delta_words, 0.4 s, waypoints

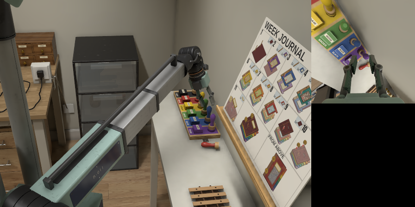R 241 793 1283, 40 92 -5, 85 -39 -36, 34. Base. Camera 1788, 1 53 85, 100 -3 0

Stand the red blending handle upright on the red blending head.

R left 5 down 16 near 42 tipnear 18 ccw 30 tipright 6 B500500500
